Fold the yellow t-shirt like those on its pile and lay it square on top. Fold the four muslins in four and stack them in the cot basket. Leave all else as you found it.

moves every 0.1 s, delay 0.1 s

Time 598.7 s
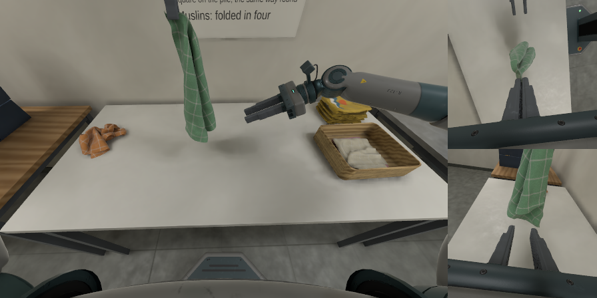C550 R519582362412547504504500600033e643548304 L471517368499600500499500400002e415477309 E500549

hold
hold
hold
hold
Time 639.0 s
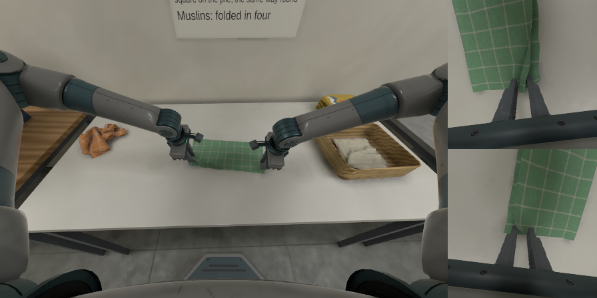C550 R543640350496597525507476597020e620536324 L463640360508597523494524403020e385533327 E500549

R499500491487500501500 L500500491487500501500
R499500491486500501500 L499500491486500501500
R499500491485499501500 L500499491485501501500
R499499490484499501500 L500499490484501501500
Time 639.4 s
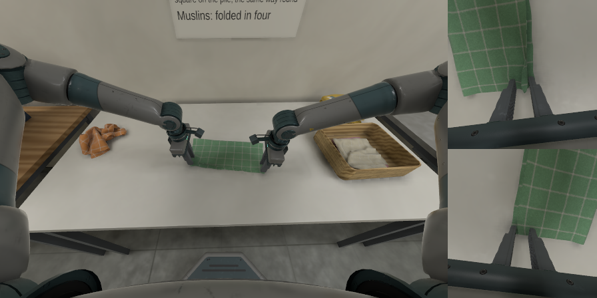C550 R543641348495599510507491599026e620535324 L463641357507599509494509401026e388532328 E500549

R499499489484499501500 L500499489484500501500
R499499488485500501500e493503505 L499499488485500501500
R499500487486500501500 L499499487486500501500e508509506
R499499487488500501500 L499499487488501500500e507507505
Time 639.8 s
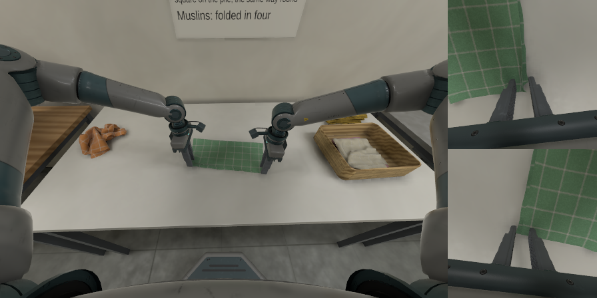C550 R542641344494599491506509599026e619536325 L463641354506599490493491401026e390534329 E500549

R499499490492500500500 L499500490492500500500
R500499494496500500500 L500500494496500500500
hold
hold
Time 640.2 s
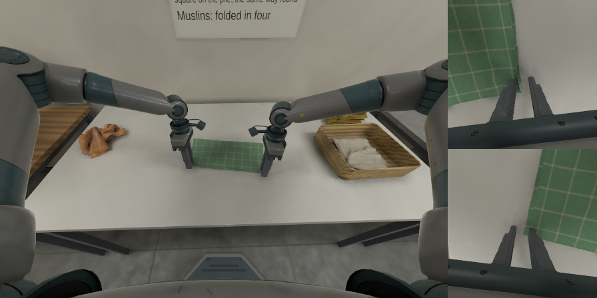C550 R542641341494598480506520598026e617537326 L463641351506598479493479402026e391535330 E500549

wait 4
L501499500
hold
hold
L500499499
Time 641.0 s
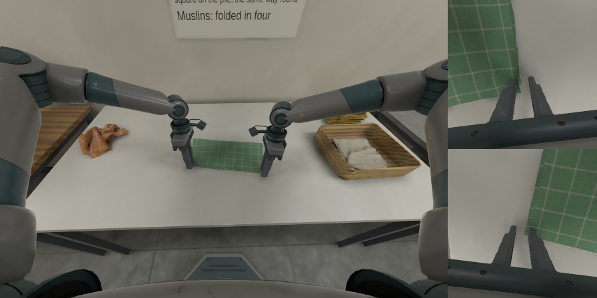C550 R542641341493598480506521598026e618537326 L463641351505598479493479402026e392535331 E500549

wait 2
R499497500 L500496499
R500494500501500501500 L500491499501500500500
R500488500502500503500 L500483500502500500500
R500482499503500505500 L500476500503500500500
R500476500503500507500 L502471501505499500500
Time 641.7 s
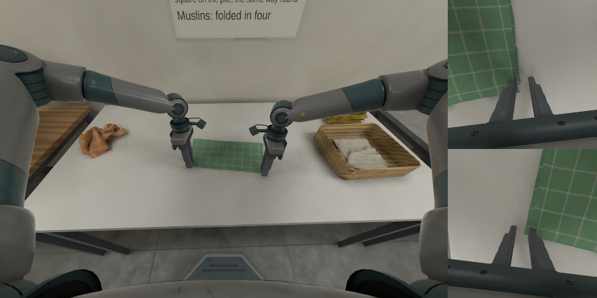C550 R542639341492598480506520598026e619537325 L463639351505598480493480402026e391534330 E500549

R501474501504500508503 L506467504506499500504
R505473503504500509500 L515466507506499500500e509477499
R510474505505500509500 L526466511507499499503e518477503
R516475507505499510500 L538468514507499499500e529478508
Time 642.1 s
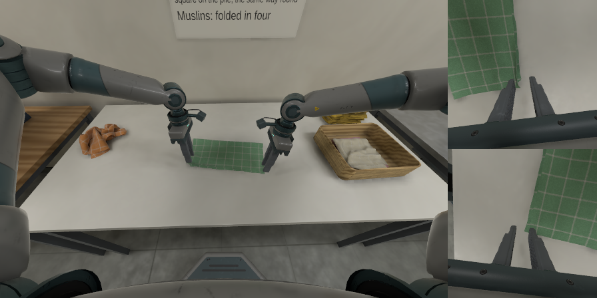C550 R543631342484597485504516599026e626534319 L465628352506599486494486401030e391527328 E500549

R522477508505499510505 L546470517507499499503e537482511
R528478510505500510500 L550475519507499500500e543484513
R532479512505500510500 L552481519507499500500
R535480513505500510500 L550488518506500500500
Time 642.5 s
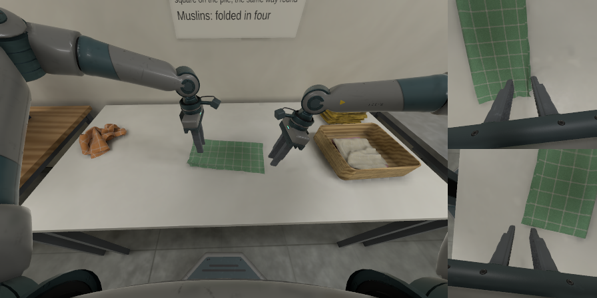C550 R548624344474596490502511599031e638534308 L477619357507600493495493400036e402519331 E500549

R537482514505500510500 L548493517504500500500
R537484514505500510500 L545498516503500501500e547504513
R536486515505500509504 L544499516e549505512
R533488516505500510500 L544501516501501501500e550506510
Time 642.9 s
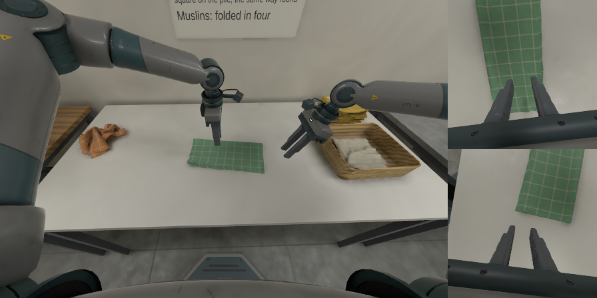C550 R562617350461592496501505600031e649538295 L496615365506600499495499400036e417518336 E500549

R531489516504500512500 L544501516500501501500e551510509
R528490518502500514500 L545503516500501502500
R527491519501500516503 L546504516501501502500
R526492520500500516500 L546506516
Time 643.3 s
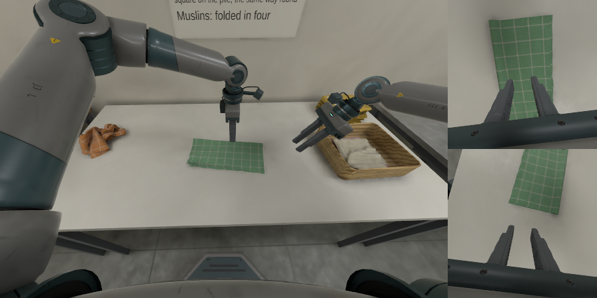C550 R573613356448586500501500600035e655543285 L511615371503600499494499400036e434521339 E500549

R526493521501501516500 L546507516501501501500
R523493520501500515500 L542507514
R520495519501500514500 L538508512501501501500e550520498
R516496516500500511500 L531507510501500501500e543516496
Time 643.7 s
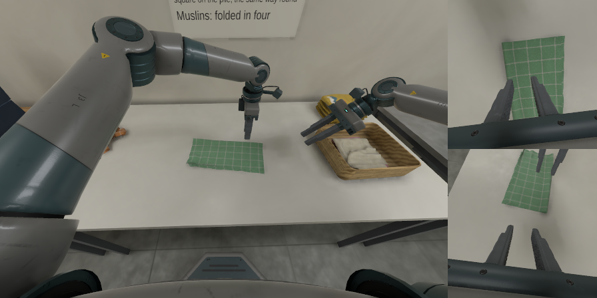C550 R582611363433574501501500600038e656548283 L527618376501600499493499400036e452528340 E500549

R512497513500501509503 L524506508
R508498508500500506500 L516505506
R505499505 L510503503501500500500
L505501501
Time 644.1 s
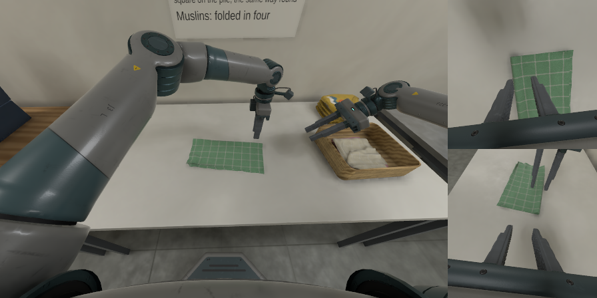C550 R587610368425566501501500600041e654551285 L536621379500600499493499400036e464532339 E500549

hold
hold
hold
hold
hold
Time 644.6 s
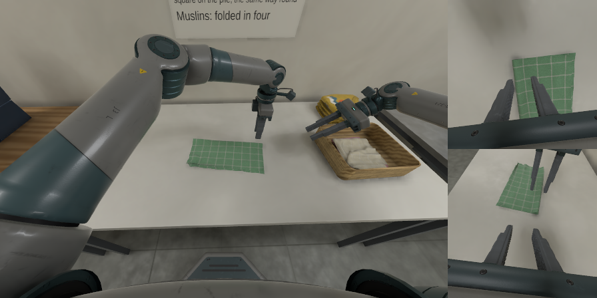C550 R588610369424565500500500600041e654551286 L538621380500600500493500400036e466533339 E500549

hold
hold
L498498499
R498498499
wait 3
L501502499500501500500
L503506500
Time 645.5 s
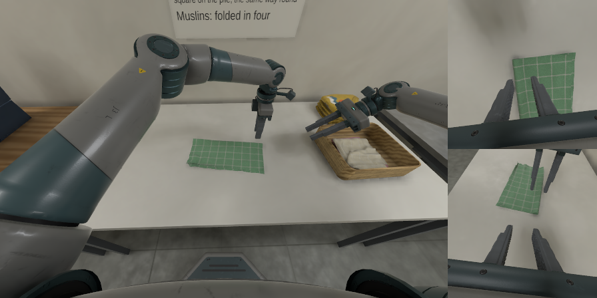C550 R588610369424565500500500600041e654551286 L538621380500600500493500400036e466533339 E500549

L507514500500502500500
L510520501500503500500
L511525501500504500500
L510526502501504500500
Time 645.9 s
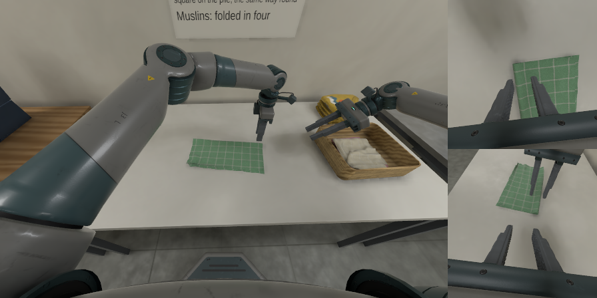C550 R588610369424565500500500600041e654551286 L540625380500600499491499400036e469537338 E500549

L507527501e516523497
L504526500501502500500e514520497
L502524500
L502522499
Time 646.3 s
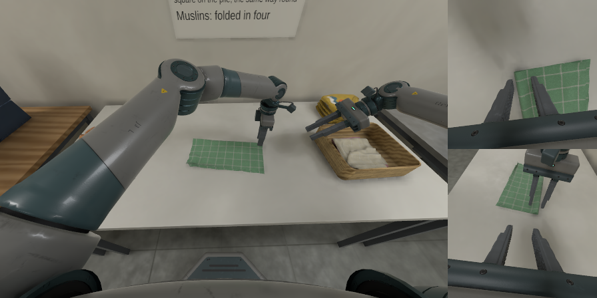C550 R588610369424565500500500600041e654551286 L543636381499600500487500401036e473544338 E500549

L500518499
L500514499
L499510499
L499506499
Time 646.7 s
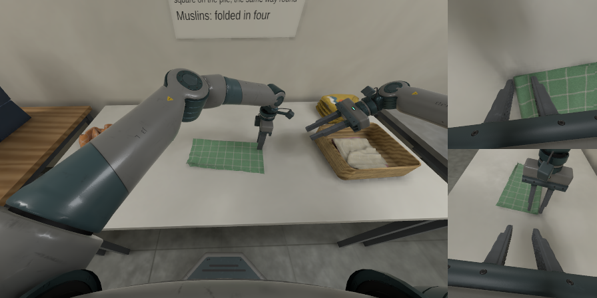C550 R588610369424565500500500600041e654551286 L544642381499600500487500401036e475549337 E500549

L499502499
L499501498500500500497
L499501499500500500497
L499501499
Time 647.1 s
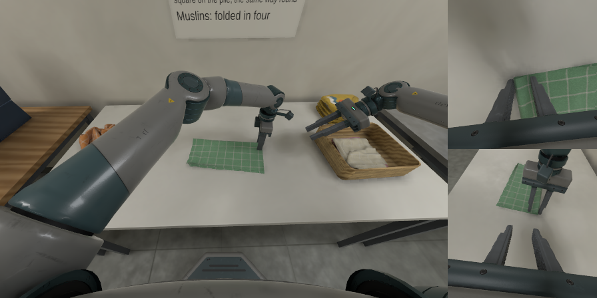C550 R588610369424565500501500600041e654551286 L544643382499600500487500401033e475550337 E500549

hold
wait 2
L499501497501500500493
L499501496501500500490
L498501495500500500495
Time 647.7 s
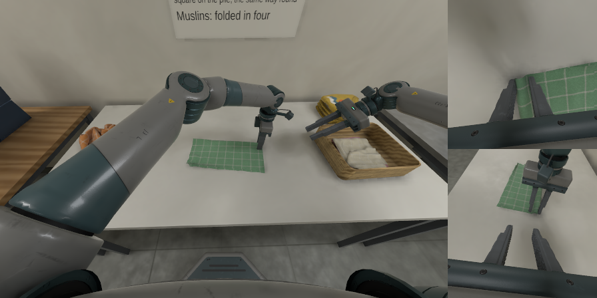C550 R588610369424565500501500600041e654551286 L544643382499600500487500401026e475550337 E500549

L498501495500500500492
L498501494
L498501494500500500495
L498501494
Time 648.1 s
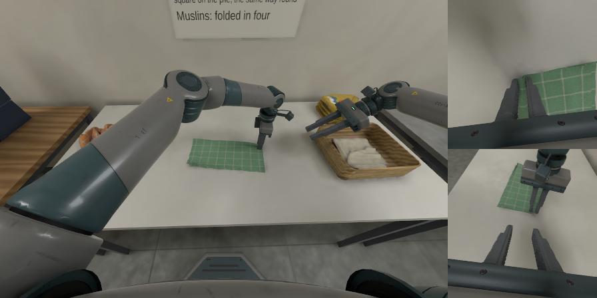C550 R588610369424565500500500600041e654551286 L544643380500600500487500401015e474550338 E500549

L498501495500500500494
L498501495
L498501495
hold
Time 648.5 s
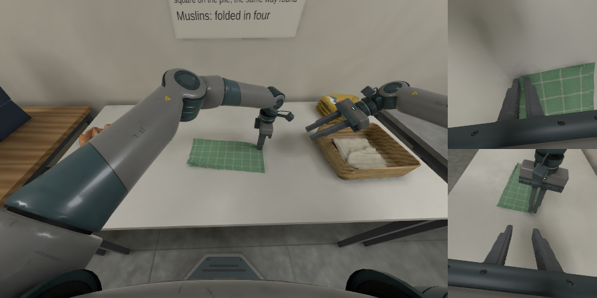C550 R588610369424565500500500600041e654551286 L544643379500600500487500401011e474549338 E500549

L499501497
L499501497500500500504
L499501497500500500490
hold
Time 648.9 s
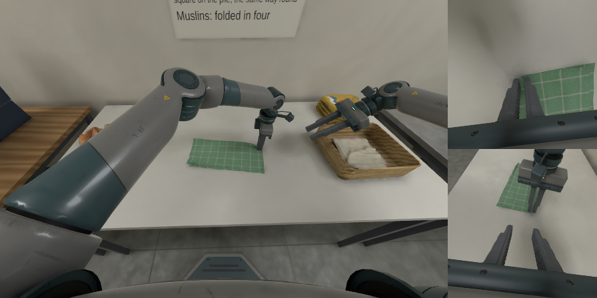C550 R588610369424565500500500600041e654551286 L544643378500600500487500401011e473549338 E500549

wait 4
R498500499500500501500 L499498497
R497502499 L499493496
R495506498500500503500e499502503 L499484495e499489499
R493508497500500503500 L499475495500500499500e496481499
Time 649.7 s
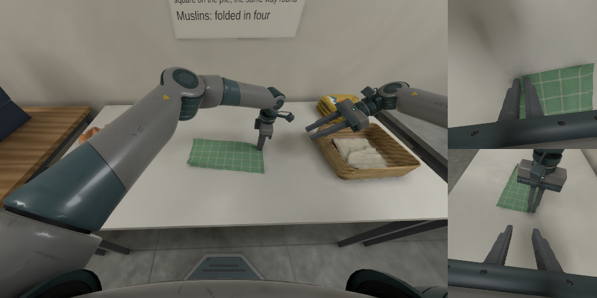C550 R588610369423564500501500600041e654552286 L544643378499600500487500401010e473548338 E500549

R490510495500500504500 L499468493500499496500
R489511495500500505500 L498464491500499494500
R488512495501500505500 L497462490500498492500
R487511496501501505500 L497462490499499491500
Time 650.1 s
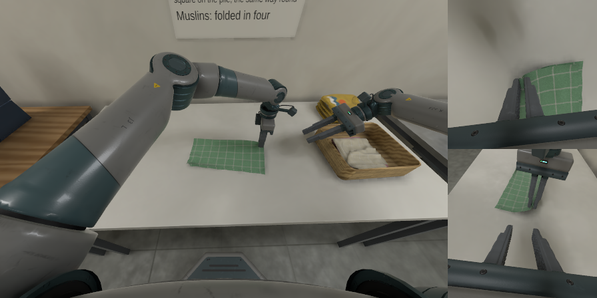C550 R585614368420560500500500600041e654553286 L544633376503600500488501401010e468540339 E500549

R487511495500501505500 L497463490499498491500
R487510495500501505500 L497463489499498491500e473481502
R487510494500500505500 L498463489499498489500e470480501
R486509494500500505500 L498462489499498487500
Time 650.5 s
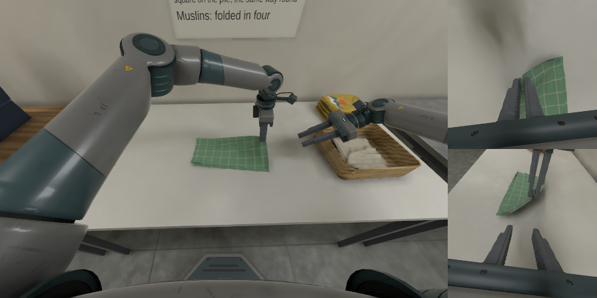C550 R582618367417556501501500600041e654556286 L543622373512599500490502401010e458532340 E500549

R485509494500500505500 L498463489499498485500
R485508495500500505500 L497464489499498484500
R486507496501500504500 L498467490499499485500
R488505496501500504500 L498472491499499487500
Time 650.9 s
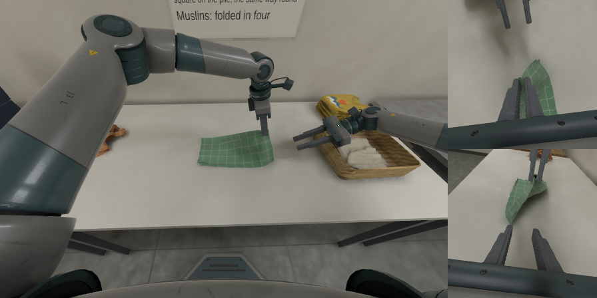C550 R577621366414551501501500600041e654560286 L543610370527596500492503400010e444526340 E500549

R491503496 L499479493499499491500e480500500
R494502497500500502500 L499486494499499494500e487498499
R497500498 L500492496
L499496498
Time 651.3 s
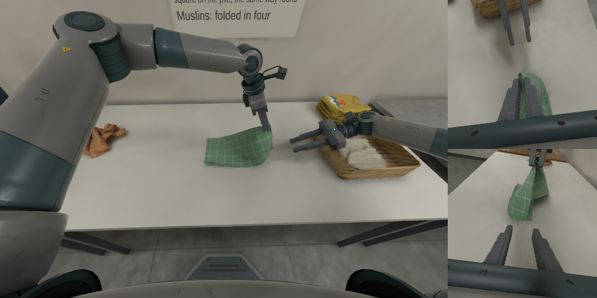C550 R573623364412547501501500600041e654562286 L543601367540592500494503400010e435524340 E500549

hold
hold
hold
hold
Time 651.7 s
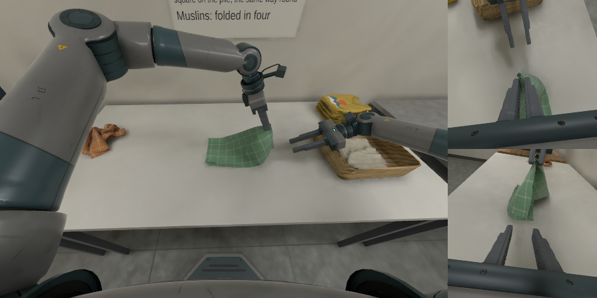C550 R573624364412547501501500600041e654562286 L543600367542591500495502400010e435524340 E500549

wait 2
R498499500500498500500 L499499499500503499500
R498499501500495500503 L498499499500507499500
R496498504500490500500 L498499500500512500500
R496498506500487500503 L498498500500517500500
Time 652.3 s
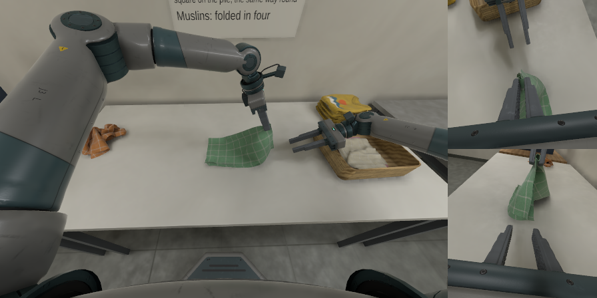C550 R573624365411546499499500600043e653562288 L542600367542591499492502400010e434525340 E500549

R495498507500485500500 L498499500499519501500
R495498507500484500500 L498498500499520500500
R495498507500484500500e469504542 L498498499500520501500
R495498507500484501505 L498497499500521500500
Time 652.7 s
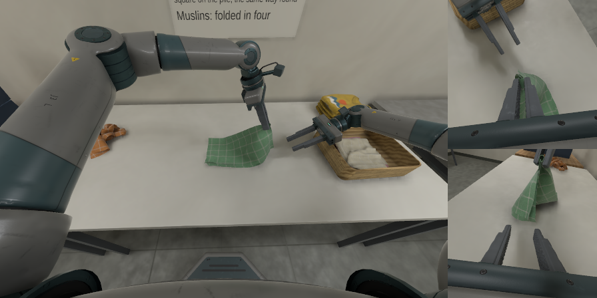C550 R572623367413546485483500598046e646564298 L542600367540591489471501404010e436531341 E500549

R495498507500484501500 L498498499500520501500e520511502
R495498506500485500500 L498499500500519500500
R496499504500488500500 L499498500500515500500
R497498502500491500500 L499499500500511500500
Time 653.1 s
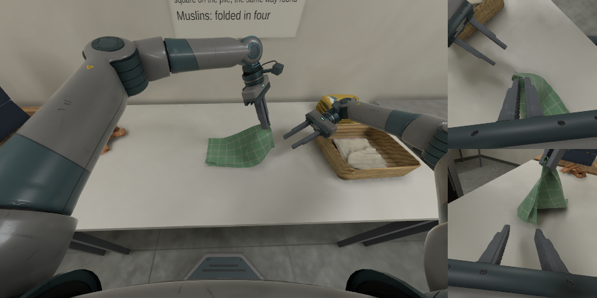C550 R571623370417545468464500593051e636565310 L542599368536591480449501414010e441534342 E500549

L498498499
hold
R499499499
hold
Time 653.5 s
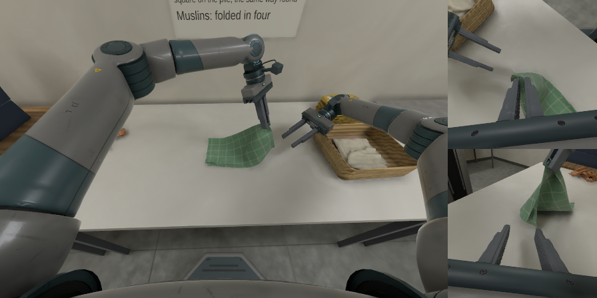C550 R570623370419545462457500590051e631566315 L542599368534591476441500419010e444536342 E500549

hold
hold
R495499499
R490499500
R481500501
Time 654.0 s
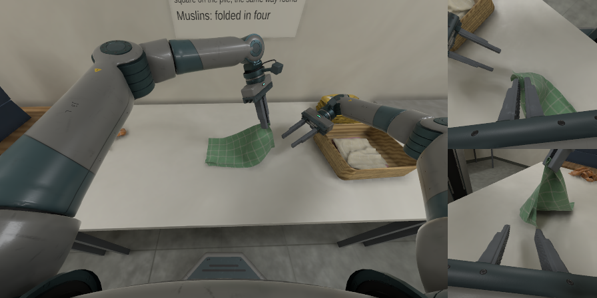C550 R570623371419545462457500590051e630566315 L541599368534591476441501419010e444536342 E500549

R475502501
R471504500
R470505499
R470506496
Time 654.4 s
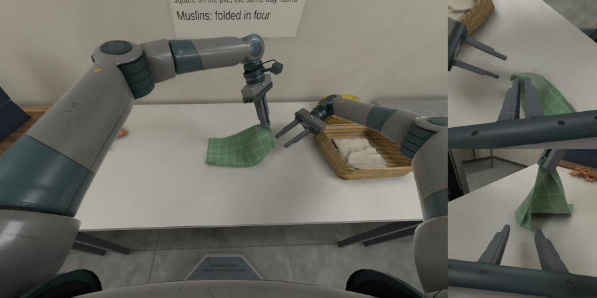C550 R562625371419545461457500590051e629567316 L541599368534591476441501419010e444536342 E500549

R472508493e494503504
R474510490
R477510488
R481510488
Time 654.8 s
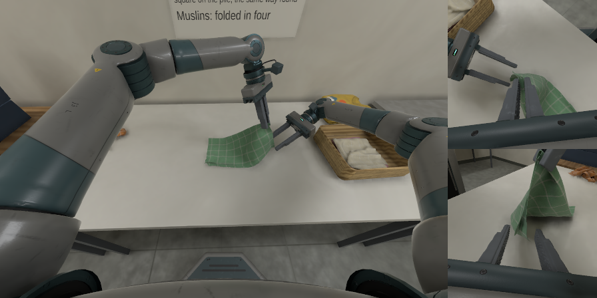C550 R552628369419545462457500590051e627568317 L542599368534591476441501419010e444536342 E500549

R486508489
R490506492
R493503494
hold
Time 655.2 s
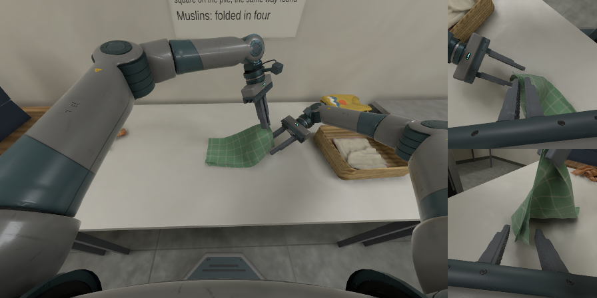C550 R548631366419545462457500590051e628569316 L542599368534591476441501419010e444536342 E500549

hold
hold
R501500499500500500494
R502501498500500500486
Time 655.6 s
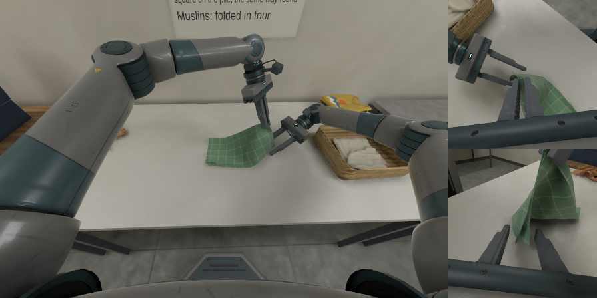C550 R547631366419545462457500590051e628569316 L542599368534591476441501419010e444536342 E500549

R503501497
R503499496500500499492
R504497497
R505496498500500500492
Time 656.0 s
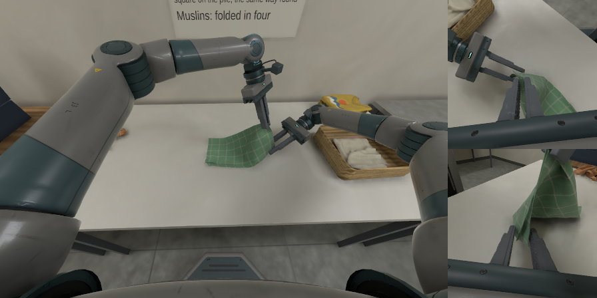C550 R548632365419545462457500590029e629570316 L542599368534591476441501419010e444536342 E500549

R505496498
R505496498500500500492
R505497497
R504497498500500500493
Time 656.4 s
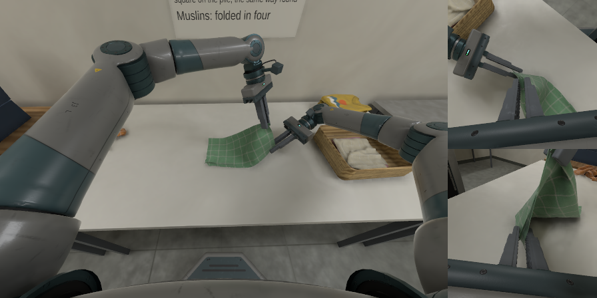C550 R550631365419545462457500590013e630569315 L542599368534591476441501419010e444536342 E500549

R503497498500500500493
R502497498500500500505
hold
hold
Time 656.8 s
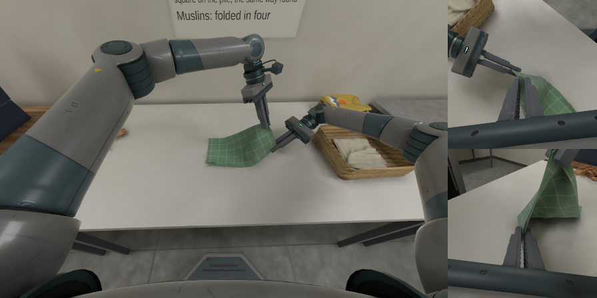C550 R552630364419545462457500590006e631569314 L542599368534591476441501419010e444536342 E500549

R499499499
R499499499500500500495
hold
hold
R499499499
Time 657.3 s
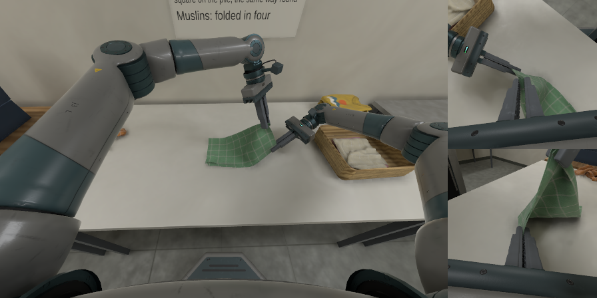C550 R552630364419545462457500590002e631569314 L542599368534591476441501419010e444536342 E500549

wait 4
R499496499501500499500 L498497499
R499493499501501498500 L497495499500499499500
R499488499502502497500 L494490498500497499500
R499483499502503496500 L491486498500495498500
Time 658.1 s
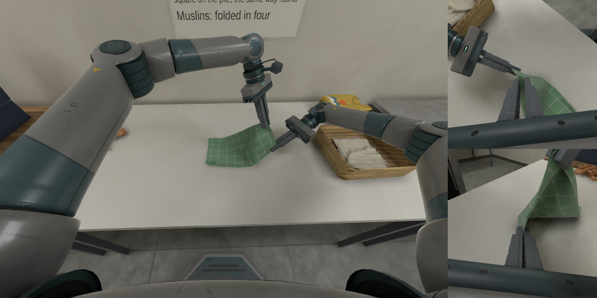C550 R552629365420546462458500591002e631568314 L541599368534591476441501419010e444536342 E500549

R498476499502505494500 L488481498500494497500e481489498
R498469500503506493500e513473491 L485477498499492496500
R496463500503507491500e513466490 L482472497499491496500
R496458500504508490500 L479468496499489496500
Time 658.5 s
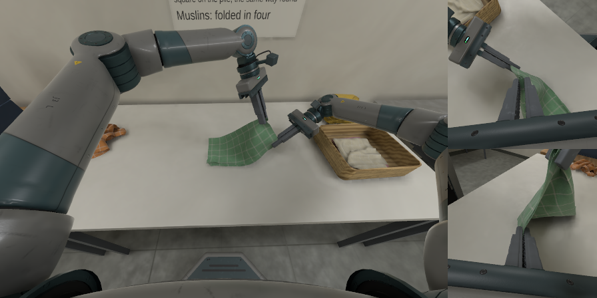C550 R552622365421552467462500592002e636561311 L538593368538590479447502415010e437532341 E500549

R495456499504508489500 L477466496499489495500
R494455498504507489500 L476466495498489495500
R491455497503506488500 L476467495497490495500
R489456497503506488500 L475467495497491496500
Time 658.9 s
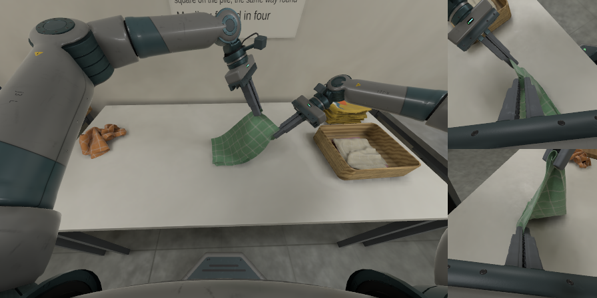C550 R550607365426564478471500596002e640549307 L530581367546587483460504408010e424527339 E500549

R487456496503506488500e496461499 L474468494497492496500e468488489
R485456495503506488500e493460500 L473468493497492496500
R484456494502506488500e490459501 L473468492497492496500
R483457493502506488500e488461502 L474468492498491496500
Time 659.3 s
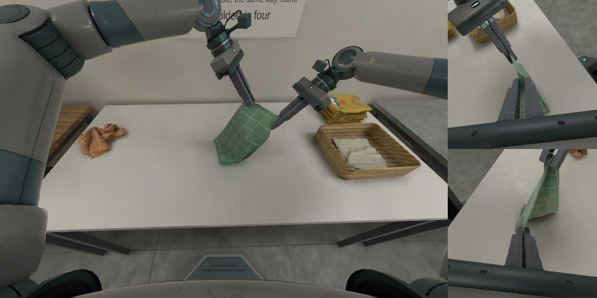C550 R546592364435575485478500598002e640535305 L522570365552584486470503405010e412522336 E500549

R483457494502506488500e485460503 L474469492498491496500
R483457493503506488500e482458503 L475470492497492496500
R484457493502506488500 L476471491497493496500
R484457492502505487500 L476471491497494497500
